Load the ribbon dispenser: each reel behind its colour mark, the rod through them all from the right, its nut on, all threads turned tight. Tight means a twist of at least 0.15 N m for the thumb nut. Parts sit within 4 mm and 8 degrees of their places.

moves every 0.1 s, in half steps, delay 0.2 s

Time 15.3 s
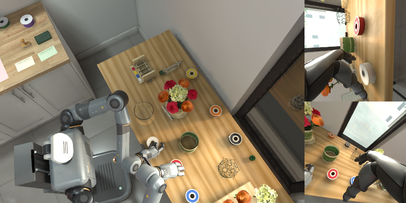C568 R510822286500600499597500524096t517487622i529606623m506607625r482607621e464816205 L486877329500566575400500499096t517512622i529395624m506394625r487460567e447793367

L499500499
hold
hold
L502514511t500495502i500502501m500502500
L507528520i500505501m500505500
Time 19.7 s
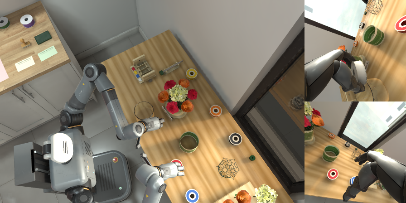C568 R510822286500600500597500524096t517487622i529606623m506607625r482607621e464816205 L488838353486590541403496477069t517497624i527411625m506411625r486457557e419779400

L481450581469494495500e409522557
L472468592468498494500
L467482599467500490500
L463492605465502488500
L461496607464504489500
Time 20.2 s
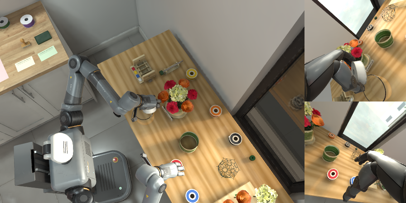C568 R510822286500600500597500524096t517487622i529606623m506607625r482607621e464816205 L484824373489599513404492474069t517497624i527411625m506411625r486457557e396783415

L461496610464504489500
L462496608464502489500
L464498607464502489500t502481500i499510500
L468504603467500490500
L473512602469498490500
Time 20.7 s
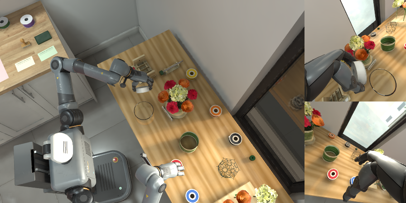C568 R509822286500600500597500524096t517487622i529606623m506607625r482607621e464816205 L474823401499598479402495479069t517497624i527411625m506411625r486457557e366797422

L483526598471494488500e473524497
L493540592475490490500
L505554590478484490500
L513566584482480492500
L516570582482478492500
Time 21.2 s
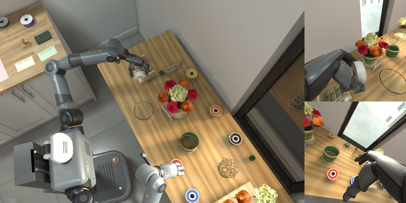C568 R509822286500600499597500524096t517487622i529606623m506607625r482607621e464816205 L470829426511588453403499475069t517497624i527411625m506411625r486457557e355804420

L518572580483478493500
L517570576485478492500
L516566566488480492500
L512560553490484495500
L509554540492488497500
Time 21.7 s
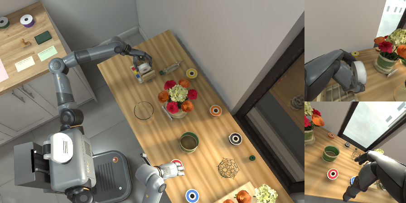C568 R509822286500600499597500524096t517487622i529606623m506607625r482607621e464816205 L475847447527578444410500457069t517497624i527411625m506411625r486457557e360802422

L506538524495492497500
L502518511
hold
hold
hold
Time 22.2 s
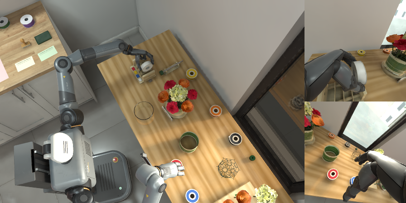C568 R510822286500600499597500524096t517487622i529606623m506607625r482607621e464816205 L477857455533574442413500450069t517497624i527411625m506411625r486457557e367801423

hold
hold
hold
L499516499
L499532499499502499500
L497546500
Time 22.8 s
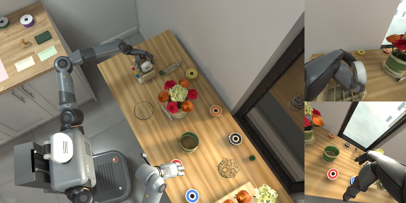C568 R509822286500600499597500524096t517487622i529606623m506607625r482607621e464816205 L477857455534574442413500450069t517497624i527411625m506411625r486457557e367801423

L499548501
L500542500
L500534497
L500528497e504512504
L499528499e501520507
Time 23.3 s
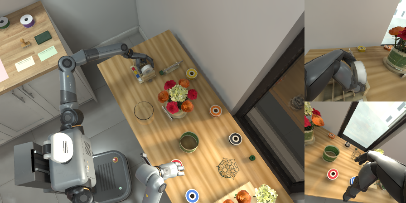C568 R509822286500600499597500524096t517487622i529606623m506607625r482607621e464816205 L477869454533574441413500451069t517497624i527411625m506411625r486457557e372801424

L499530501e497522505
L500526500e500520506
L499526499e500520506
L500522500e501516504
L500512500e501508501
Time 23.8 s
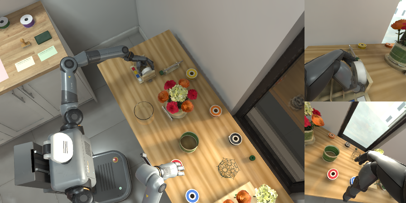C568 R509822286500600499597500524096t517487622i529606623m506607625r482607621e464816205 L477876454533574441413500451069t517497624i527411625m506411625r486457557e372806426

L501502499e500502500
hold
hold
hold
hold
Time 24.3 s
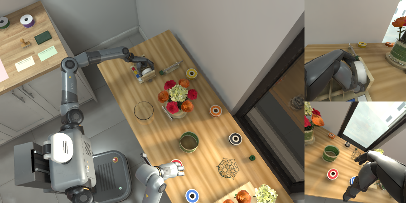C568 R509822286500600499597500524096t517487622i529606623m506607625r482607621e464816205 L477879454534574441413500451069t517497624i527411625m506411625r486457557e372808426

hold
Lt501487500i500506500m500506499
Lt500497500i500502500m500502500
Lt500501500i500499500m500499500
Lt500501500i500499500m500499500
Lt500501500i500498500m500498500
Lt500502500i500497500m500497500
Lt500505500i501494500m500493500r500501502
Lm500495500r500501505
Lt500502500r500501505
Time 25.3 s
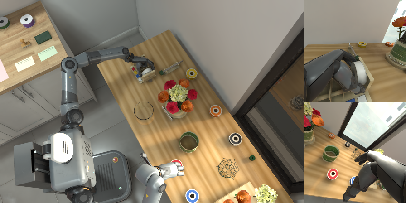C568 R509822286500600499597500524096t517487622i529606623m506607625r482607621e464816205 L477879454534574441413500451076t517500624i528407625m506408625r486457557e372808426

Lm500499500r500501505
Lr500501505
Lr500501505
hold
hold
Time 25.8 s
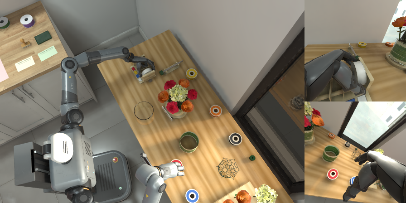C568 R509822286500600499597500524096t517487622i529606623m506607625r482607621e464816205 L477879454534574441413500451083t516503624i528403625m506403625r487459564e372808426

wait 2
R455494489 L499476499t500504500i500497500m500496500
R409486476 L500450497t500508499i501494500m500491500
R387482469e449466452 L502430487504504499500m500492500
R387484469e442462450 L504422475507508496500i500496500
R391484471501500501500e442468455 L512420462513512494500i500498500
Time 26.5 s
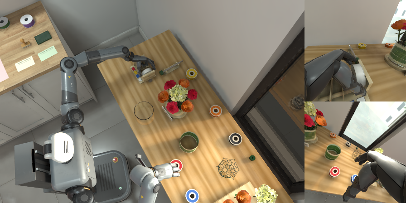C568 R501821284500600499597500524096t517487622i529606623m506607625r482607621e461814201 L477874454533574441413500451091t516507623i528400625m506399625r487460567e371806425

R400488474e432462456 L521416449516514491500
R436492485e448466471 L525416438520518490500
R473496494e478484490 L527414428525522489500
Re500500500 L528418427525524489500
L533418425523524487500
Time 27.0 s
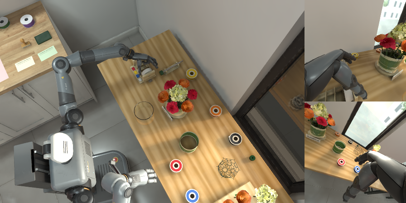C568 R475817278501600500597499524096t517487622i529606623m506607625r482607621e445805190 L481852443532579447408511462096t516511623i529396624m506394625r487460567e365800422

L530416425523522487500
R499500499 L527418425523522487500
L526424421523522487500
L528434417523522487500
L531448411523518487500
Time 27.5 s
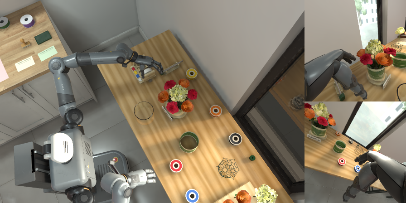C568 R475817278500600500597500524096t517487622i529606623m506607625r482607621e445805190 L488830424531586460405528486096t516511622i529396624m506394625r487460567e363797421

L533460404522516486500
L532474397522514486500
L530482393524514484500
L532486391522514483500
L532488391522514483500
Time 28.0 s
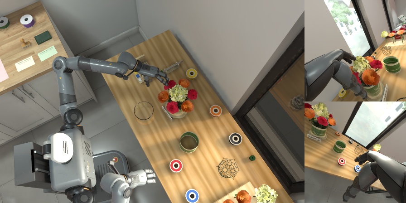C568 R475817277500600500597500524096t517487622i529606623m506607625r482607621e445805190 L497818400536590474409540510096t516511622i529395624m506394625r487460567e369799423

L533488390521512484500
L532490391521512484500e578524506
L532490391522512483500e585524499
L532488391522512483500e594524491
L532488391522512483500
